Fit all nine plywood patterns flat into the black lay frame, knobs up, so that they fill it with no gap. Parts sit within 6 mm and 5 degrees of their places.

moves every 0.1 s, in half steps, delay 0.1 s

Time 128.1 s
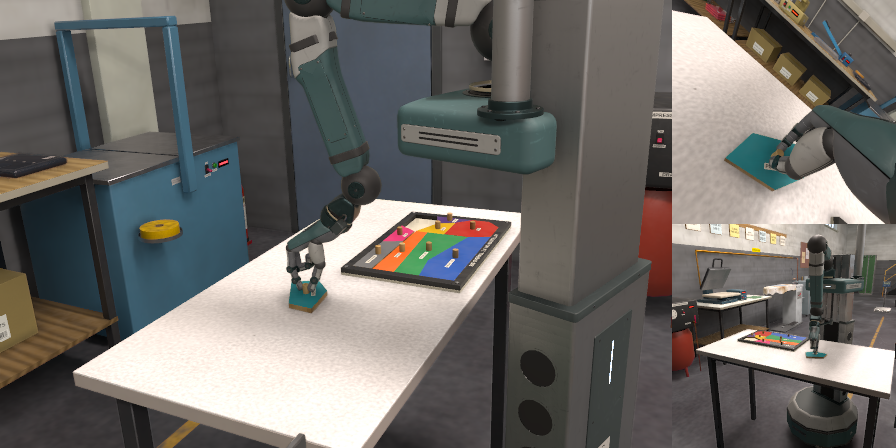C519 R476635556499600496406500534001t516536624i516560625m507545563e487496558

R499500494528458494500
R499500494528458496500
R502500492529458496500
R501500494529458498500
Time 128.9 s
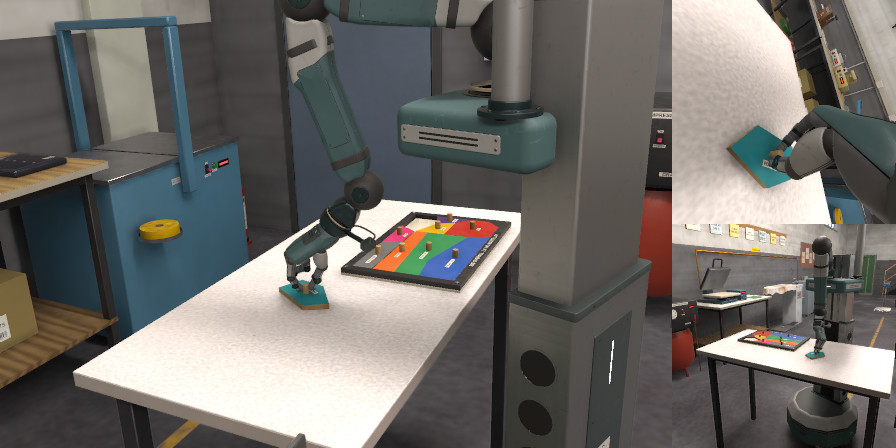C519 R476635556491593536403500476001t516536624i516560625m507545563e485499552

R503502496512486502500
R500500498506492501500
hold
hold
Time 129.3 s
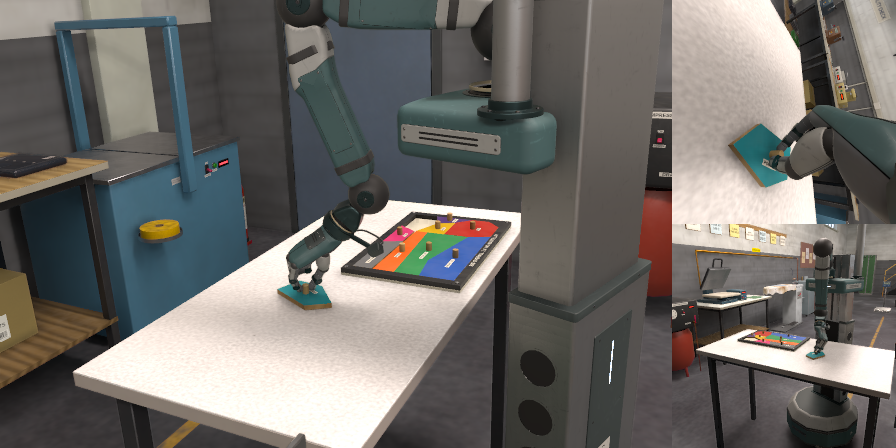C519 R476635555487590541405500469001t516536624i516560625m507545563e485501551

R502490500500500502500
R502476500
R502456502t499506498
R503438507500502500500
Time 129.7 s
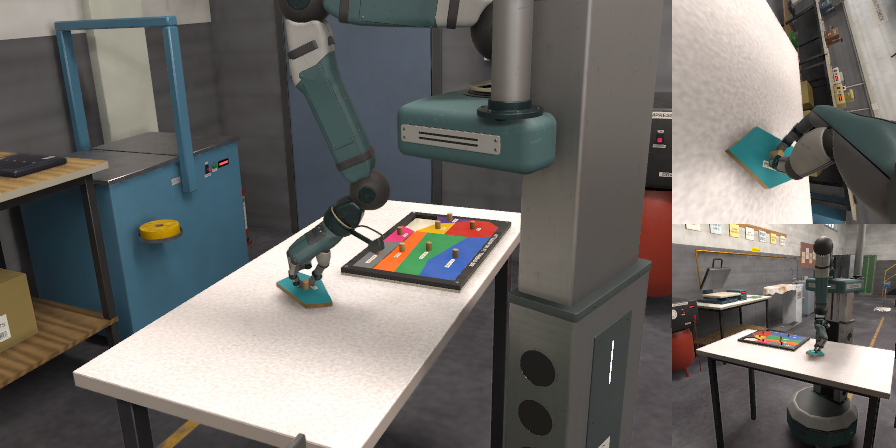C519 R476630555486590541405500469001t516536624i516560625m507545563e486496551

R512428529500508500500
R523432554500518500500
R536450579500526500500
R546472593500532500500
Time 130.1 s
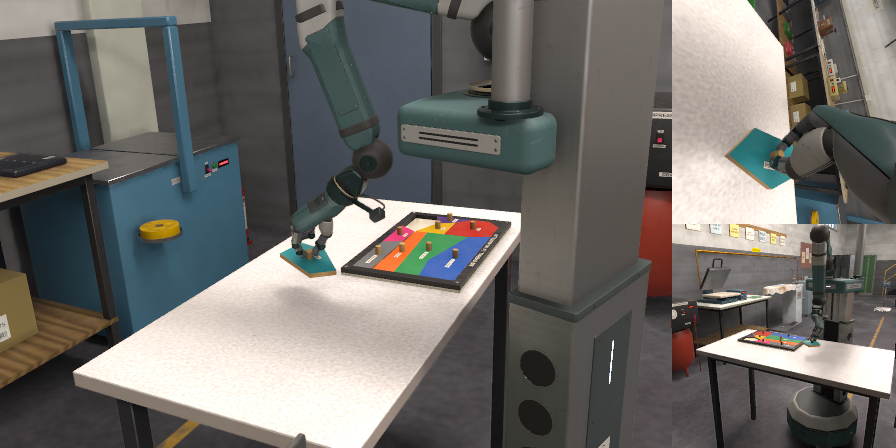C519 R481616565491590543402500481001t515536624i516560625m507545563e493482559

R549490598500534500500
R550498601502534500500
R554500601502534500500
R557500600500534498500
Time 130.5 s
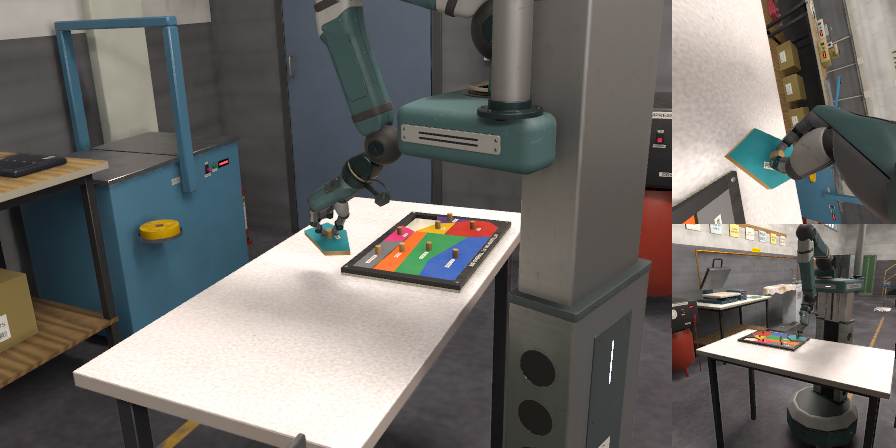C519 R491615585502590544400499505001t515536624i516560625m507545563e502481576

R559500600500534498500
R559500598502534500500
R561498597502532500500
R564498595502532498500
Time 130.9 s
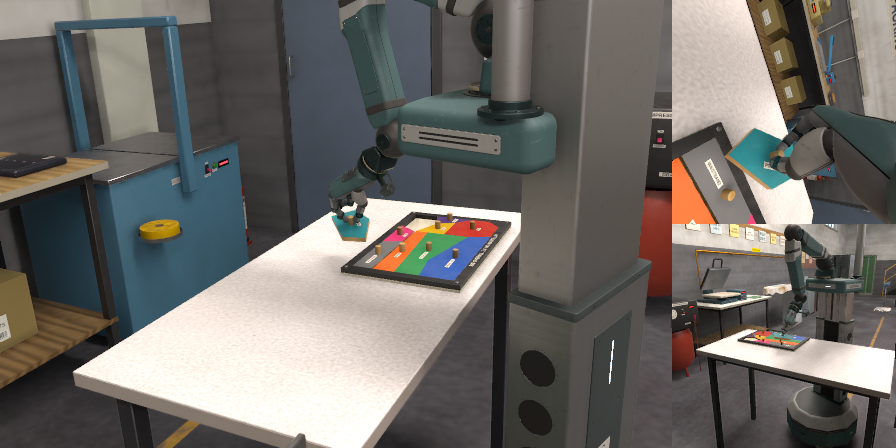C519 R504615606512590542404499529001t515536624i516560625m507545563e514480591

R566500594500532498500
R568500592500530500500
R568500592502528500500
R571500591502528498500
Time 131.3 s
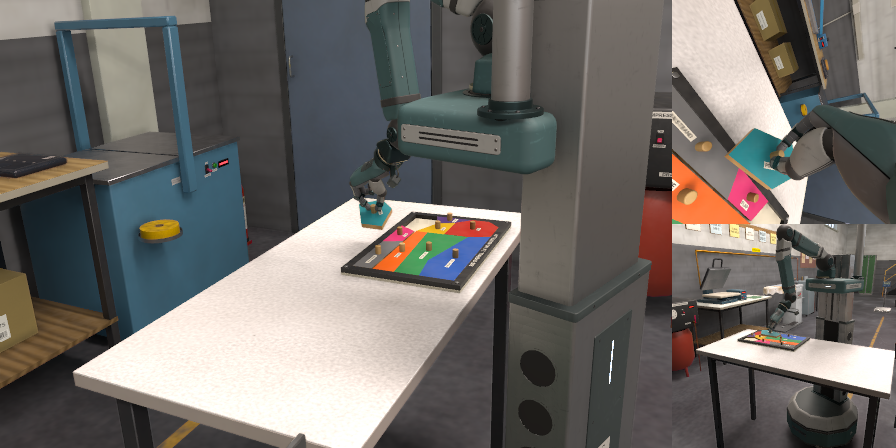C519 R517615625521590538413499550001t515536624i516560625m507545563e529479601

R574500587500526498500
R574500585500526500500t502506498
R574504583500526500500
R575510579500524500500
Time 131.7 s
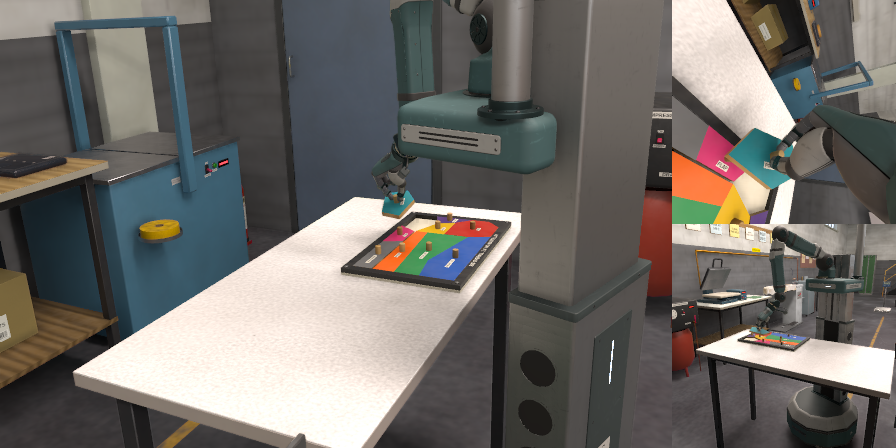C519 R532616643528590533424500566001t516536624i516560625m507545563e542479607

R569514570500520498500
R555518557502514498500
R539520537502510498500
R524520521500506500500
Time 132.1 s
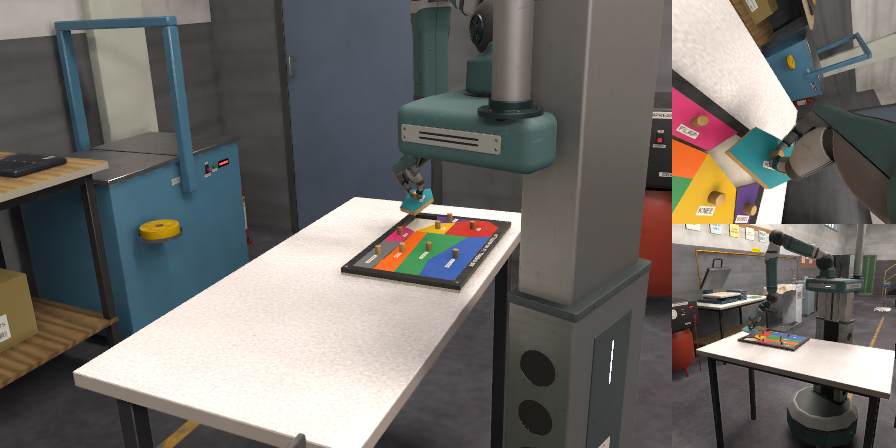C519 R544620655533590530432500574001t516536624i516560625m507545563e551483611

R512516511500504500500
R505512503
hold
hold
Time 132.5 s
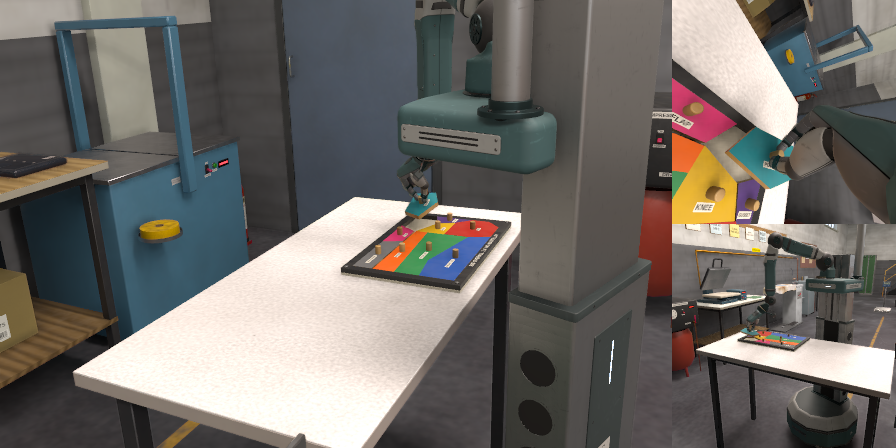C519 R545622656533590529434500575001t516536624i516560625m507545563e552486612

R500500500
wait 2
R502506500501504504500
R502514500501508506500
R502524500501508506500
R500528500501504504500
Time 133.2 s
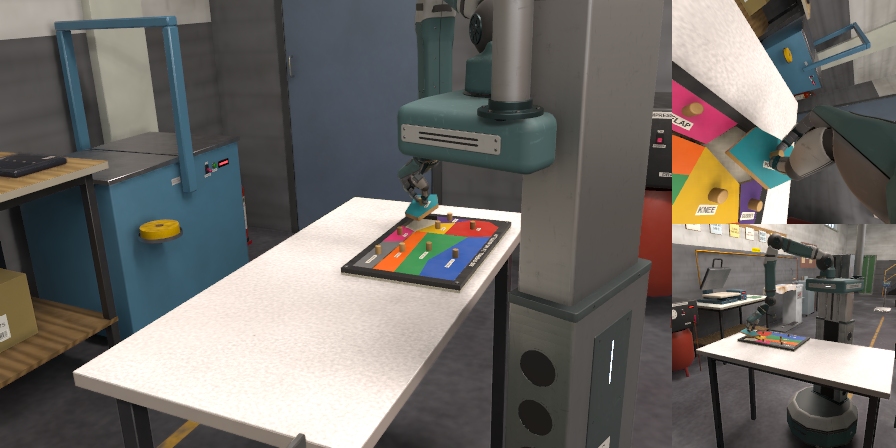C519 R546624656531591529436498577001t516536624i516560625m507545563e552489614

R500524498
R500514498
R501508496
R497508495500500502500
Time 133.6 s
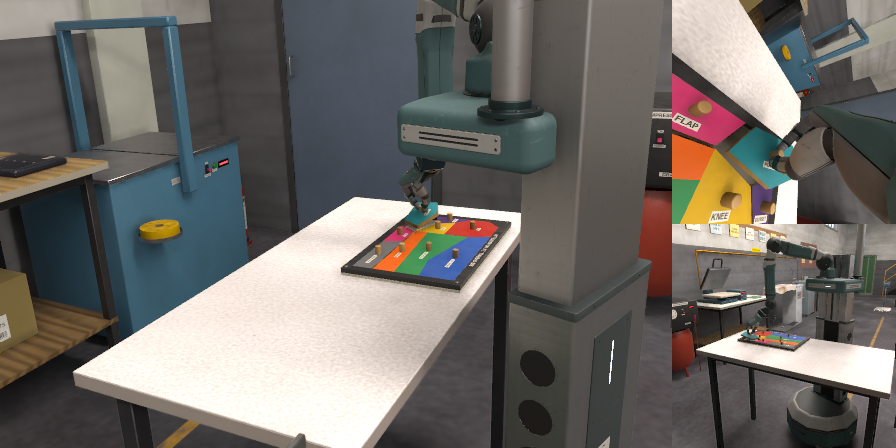C519 R546629656530591529437496578001t516536624i516560625m507545563e552493615

R493512492
R491518492498500502500
R493516492
R497510495
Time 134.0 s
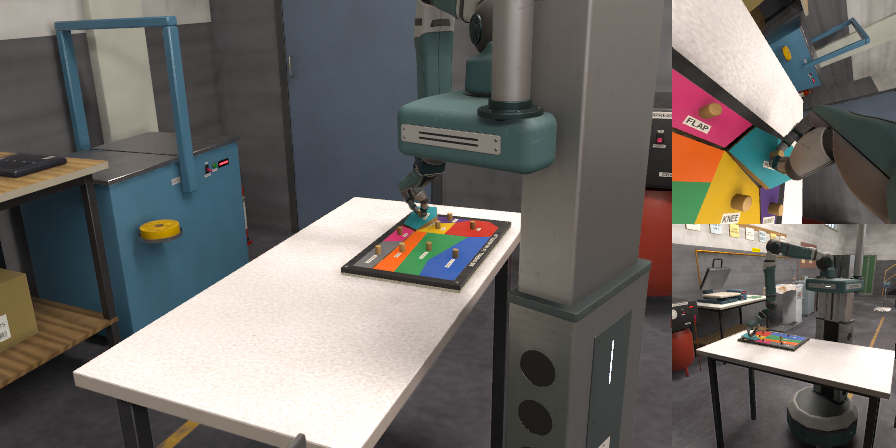C519 R545632655530591528438497578001t516536624i516560625m507545563e551495615

R500508498
R502508500
R504508503
R504508503
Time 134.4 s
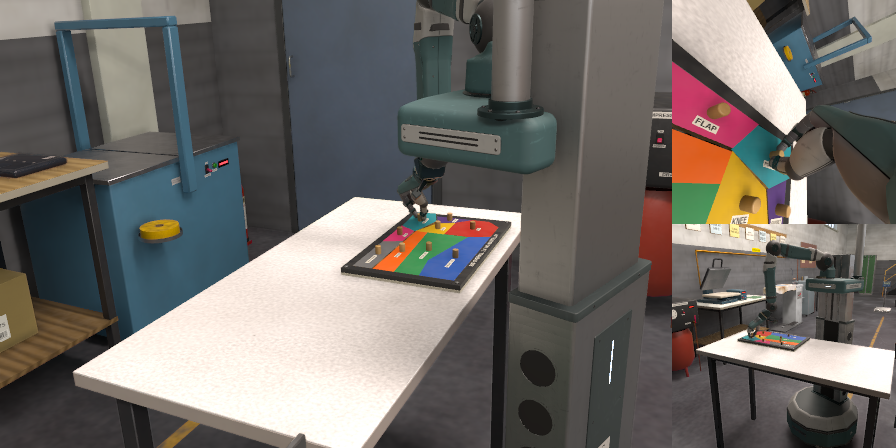C519 R545633654530591528438497578001t516536624i516560625m507545563e551497616

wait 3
Rt500505499i500496499
Rt500502500i500499500
Rt500499500i500501500
Rt500497500i500503500
Rt500495500i500505500
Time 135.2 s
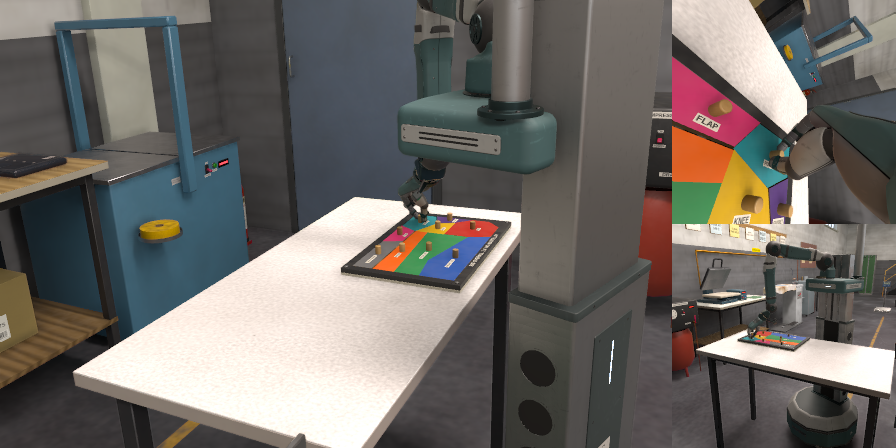C519 R545634655530591528438497578003t516535624i516561625m507545563e551497616

Rt500480500i500518500m500499505
Rt500482500i500515500m500499506
Rt499487500m499501507
Rt499495500m499500506
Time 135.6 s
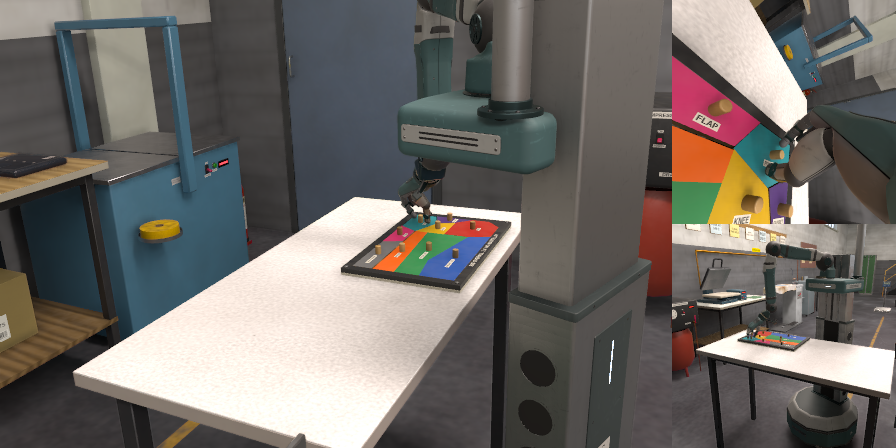C519 R545634655530591528438497578027t516518624i516576625m507544567e551498616

Rm499500505
Rm500499504
hold
hold
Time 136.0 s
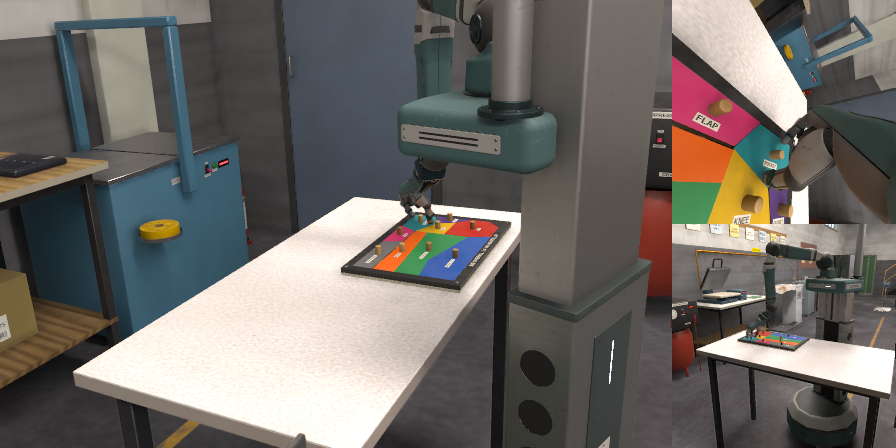C519 R545634655530591528438497578030t515515624i516578625m506543574e551498616

R500492500
R500480498
R499462494500498498500
R499446485501494496500
R498430471502490492500
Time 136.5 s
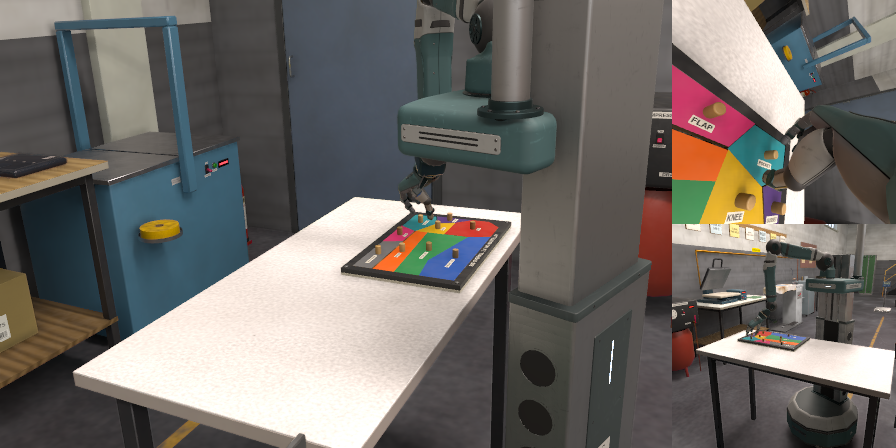C519 R545628654530591528437497577030t515515624i516578625m506543574e551490614

R499424455502484488500
R498426440503478484500
R498436432504474480500
R496446430504474480500
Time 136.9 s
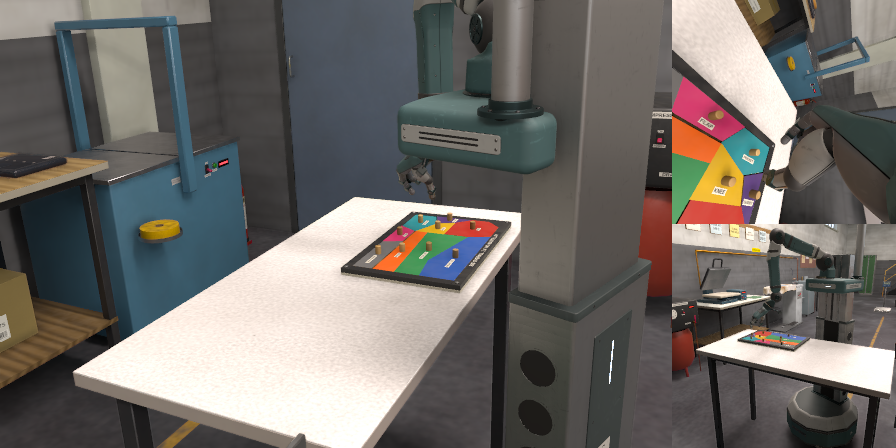C519 R545613644535587535427502569030t515515624i516578625m506543574e550475607

R498456432504474482500
R498468442503478484500
R499478455503482486500
R499486467502486490500
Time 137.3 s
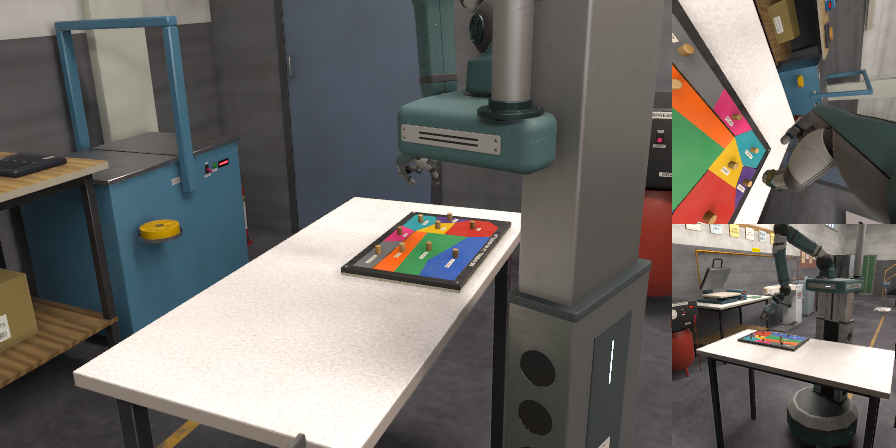C519 R544604631538581544417509555030t515515624i516578625m506543574e547468602

R499492477501490494500
R499496485
R502498492500498498500
R500498498
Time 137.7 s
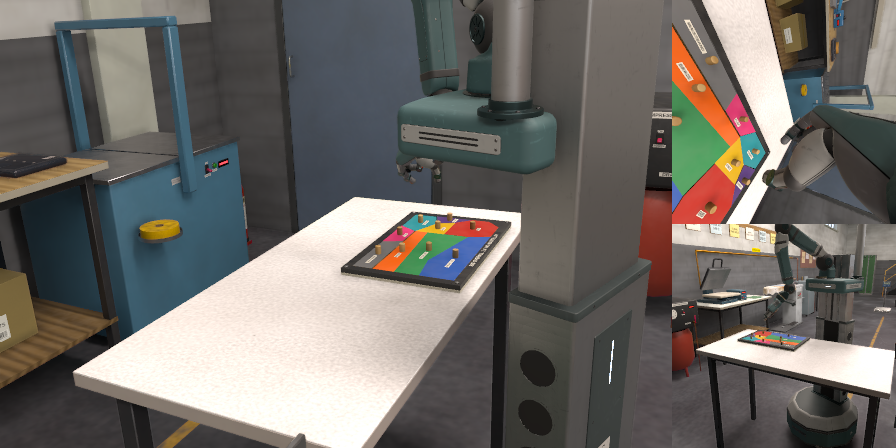C519 R544602626539579547414512550030t515515624i516578625m506543574e547467601

hold
R500500500
hold
hold
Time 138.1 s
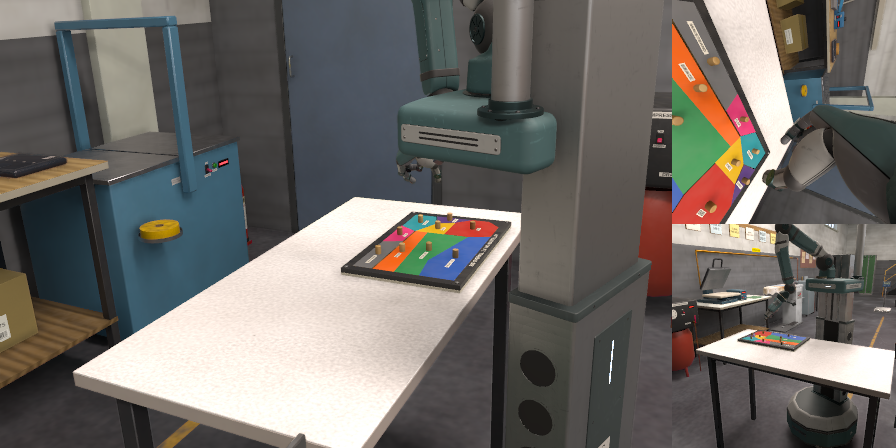C519 R544602626539579547414512550030t515515624i516578625m506543574e547467601

hold
hold
hold
hold
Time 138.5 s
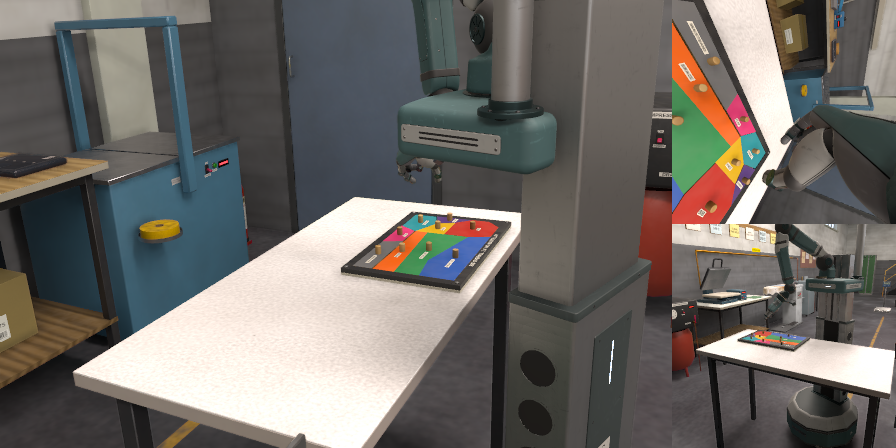C519 R544602626539579547414512550030t515515624i516578625m506543574e547467601

done
